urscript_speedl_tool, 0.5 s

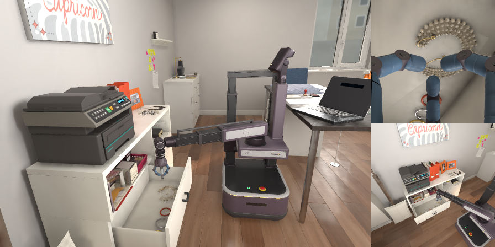R -195 808 1298, 0 100 0, 94 0 -33, 22, tips 0 -18 133, 17 9 133, -16 10 133. Camera 920, -1 31 95, 100 4 0

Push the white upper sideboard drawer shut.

speedl(in_tool([-0.046, 0.026, -0.013, 0.46, 0.03, 0.10]), a=5)
rq_move(172)
set_thumb([0.000, -0.025, 0.002])
set_index([0.021, 0.012, 0.000])
set_middle([-0.021, 0.012, 0.000])
